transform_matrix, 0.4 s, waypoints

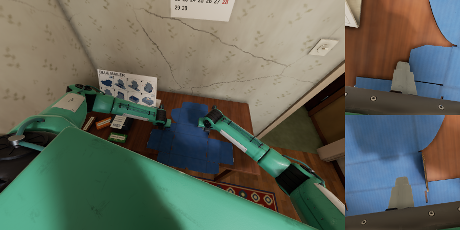R 583 2 82, 24 11 -96, 19 -98 -6, 0. L 532 263 15, 26 5 -96, 18 -98 0, 0. Base. Head 22 55. Camera 113 34 831, 54 21 -82, 37 -93 1
right matrix: 0.951 0.190 0.245 0.583 0.169 -0.980 0.106 0.002 0.260 -0.060 -0.964 0.082; gripper: 0.000
left matrix: 0.948 0.179 0.264 0.532 0.173 -0.984 0.047 0.263 0.268 0.001 -0.964 0.015; gripper: 0.000
base: 0.000 0.000 0.000
head: 0.382 0.959

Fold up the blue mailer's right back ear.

right matrix: 0.950 0.174 0.260 0.582 0.168 -0.985 0.046 0.001 0.264 0.000 -0.965 0.010
left matrix: 0.948 0.177 0.263 0.533 0.172 -0.984 0.045 0.262 0.267 0.002 -0.964 0.016
